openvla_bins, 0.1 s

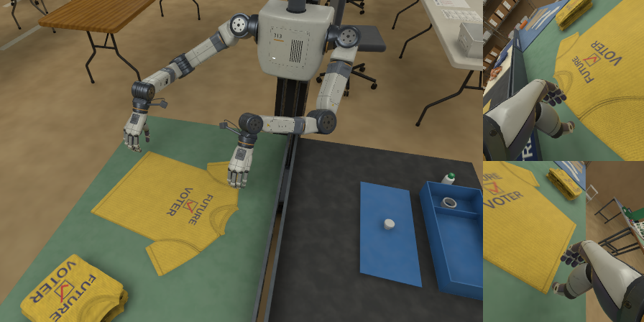R -414 -70 1314, 1 70 72, -38 66 -64, 49, tips 15 15 124, 21 79 125, 4 79 125, -12 80 122, -27 82 109. L -19 66 1195, 1 70 71, 38 -66 64, 49, tips 15 -15 124, 21 -79 125, 4 -79 125, -12 -80 122, -28 -82 109. Camera 1769, 0 -70 -71

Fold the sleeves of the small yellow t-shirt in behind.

126 135 127 128 129 129 131 128 128 128 128 128 128 128 128 128 128 128 128 128 128 128 126 133 126 128 129 129 131 128 128 128 128 128 128 128 128 128 128 128 128 128 128 128
